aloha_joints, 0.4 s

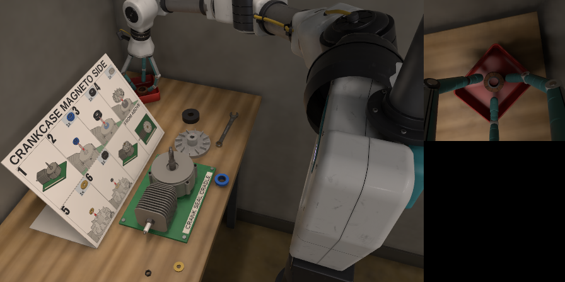R joints 67 53 -73 40 -99 70 -64, 651 -560 38, 14 -4 -99, -63 -77 -5, 45, tips 0 -29 200, 25 15 199, -25 14 199. Torso joints 433. Base. Camera 81 346 815, 23 -67 -71, -94 -33 0
[1.170, 0.920, -1.267, 0.694, -1.722, 1.217, -1.125, 0.26, 0.000, -0.029, 0.200, 0.025, 0.015, 0.199, -0.025, 0.014, 0.199, 0.433, 0.000, 0.000, 0.000]

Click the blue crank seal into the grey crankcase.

[1.316, 0.995, -1.274, 0.822, -1.748, 1.382, -1.069, 0.26, 0.000, -0.029, 0.199, 0.025, 0.015, 0.199, -0.025, 0.014, 0.199, 0.433, 0.000, 0.000, 0.000]
